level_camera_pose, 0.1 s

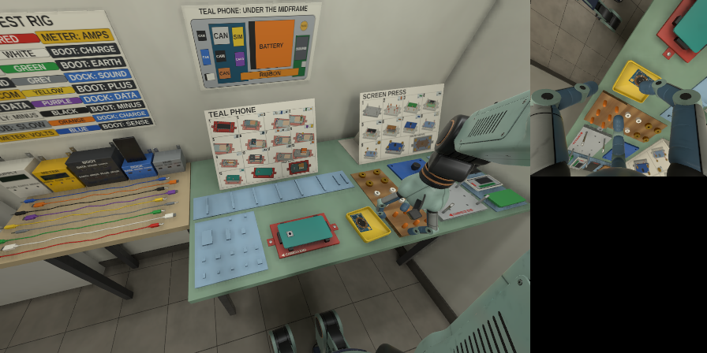R 361 453 288, 0 100 0, -31 0 95, 66, tips 0 -41 143, 35 20 143, -35 20 143. Base. Head -14 46. Camera 1396, 0 72 70, 100 0 0
R590613322500600500469500595066t500500500i500500500m500500500 B500500500 E500500

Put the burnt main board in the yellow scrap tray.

done
